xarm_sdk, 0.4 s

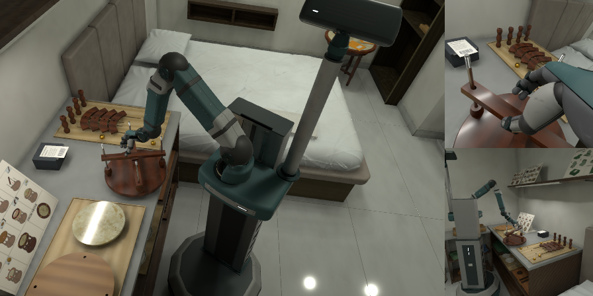R 89 -530 977, 40 -20 -89, -54 -84 -5, 43, tips 15 18 124, 24 76 126, 6 77 126. Base. Camera 759 291 2048, -63 -31 -71, -53 84 11
arm.set_servo_cartesian([88.6, -530.3, 976.6, -176.5, -26.4, -34.4])
arm.set_gripper_position(383)
arm.move_thumb(14.9, 18.0, 124.4)
arm.move_index(23.7, 75.8, 125.9)
arm.move_middle(6.5, 76.5, 125.6)
base.move(0.0, 0.0, 0.0)

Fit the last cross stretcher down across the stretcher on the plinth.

arm.set_servo_cartesian([34.5, -484.9, 965.1, -179.6, -22.5, -34.1])
arm.set_gripper_position(387)
arm.move_thumb(15.0, 17.5, 124.4)
arm.move_index(23.7, 76.0, 125.9)
arm.move_middle(6.4, 76.7, 125.6)
base.move(0.1, 0.0, 0.0)
